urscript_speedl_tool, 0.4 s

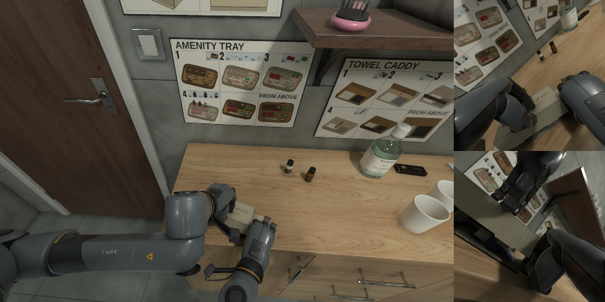R 102 576 262, 33 70 63, 32 -71 63, 0, tips 23 44 81, 24 49 125, 6 44 75, -13 40 67. L -2 512 270, 8 100 3, -37 6 -93, 8, tips 17 -35 123, 25 -61 125, 6 -59 124, -14 -61 121. Base. Camera 1387, 0 71 71, 100 0 0

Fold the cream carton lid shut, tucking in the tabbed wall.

speedl(in_tool([0.000, 0.000, 0.000, 0.00, 0.00, 0.00]), a=5) # right
rq_move(255) # right
set_thumb([0.000, 0.000, 0.000]) # right
set_index([0.000, 0.000, 0.000]) # right
set_middle([0.000, 0.000, 0.000]) # right
set_ring([0.000, 0.000, 0.000]) # right
speedl(in_tool([0.000, 0.001, 0.001, 0.01, 0.00, 0.00]), a=5) # left
rq_move(230) # left
set_thumb([-0.002, 0.004, 0.001]) # left
set_index([0.000, 0.000, 0.000]) # left
set_middle([0.000, -0.011, 0.001]) # left
set_ring([0.000, 0.000, 0.000]) # left
set_base([0.000, 0.000, 0.000])
